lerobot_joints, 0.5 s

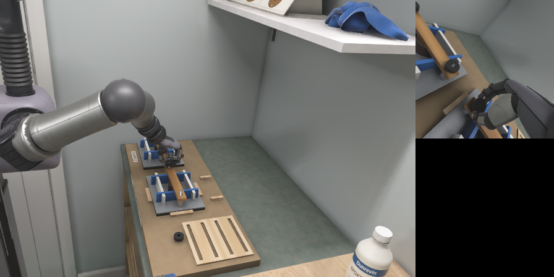R joints 127 26 51 123 64 53 -82, 459 6 96, 0 0 -100, 99 15 0, 24, tips 13 20 104, 20 57 105, 5 56 105, -8 34 55. Torso joints 730. Base. Camera 236 -925 679, 31 84 -45, 95 -31 9
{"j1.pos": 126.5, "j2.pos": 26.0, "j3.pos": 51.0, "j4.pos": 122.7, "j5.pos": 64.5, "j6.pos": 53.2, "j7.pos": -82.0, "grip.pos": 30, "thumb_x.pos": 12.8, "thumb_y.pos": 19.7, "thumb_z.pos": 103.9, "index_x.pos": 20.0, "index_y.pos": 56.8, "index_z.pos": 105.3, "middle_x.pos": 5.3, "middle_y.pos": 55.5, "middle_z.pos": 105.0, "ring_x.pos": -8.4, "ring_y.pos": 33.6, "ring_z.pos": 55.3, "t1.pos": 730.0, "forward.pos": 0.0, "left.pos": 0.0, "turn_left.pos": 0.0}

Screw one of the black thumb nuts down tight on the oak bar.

{"j1.pos": 122.8, "j2.pos": 10.1, "j3.pos": 56.1, "j4.pos": 109.1, "j5.pos": 86.0, "j6.pos": 80.6, "j7.pos": -45.1, "grip.pos": 9, "thumb_x.pos": 13.9, "thumb_y.pos": 29.9, "thumb_z.pos": 102.0, "index_x.pos": 19.8, "index_y.pos": 52.5, "index_z.pos": 104.2, "middle_x.pos": 5.1, "middle_y.pos": 51.4, "middle_z.pos": 103.8, "ring_x.pos": -8.3, "ring_y.pos": 33.7, "ring_z.pos": 51.1, "t1.pos": 729.4, "forward.pos": 0.0, "left.pos": 0.0, "turn_left.pos": 0.0}
